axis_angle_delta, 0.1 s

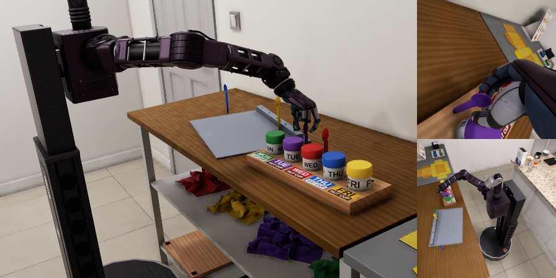R 513 -537 117, -3 -5 -100, 44 -90 3, 30, tips 12 18 105, 20 60 105, 6 60 105, -8 34 55, -18 33 50. Base. Camera -276 -1503 549, 42 84 -34, 88 -47 -9

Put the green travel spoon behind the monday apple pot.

position: -0.1 0.0 0.2; rotation: 0.08 0.99 0.12 0.1; gripper: 3.0; thumb: 0.0 0.0 0.0; index: 0.0 0.0 0.0; middle: 0.0 0.0 0.0; ring: 0.0 0.0 0.0; little: 0.0 0.0 0.0
base: 0.0 0.0 0.0
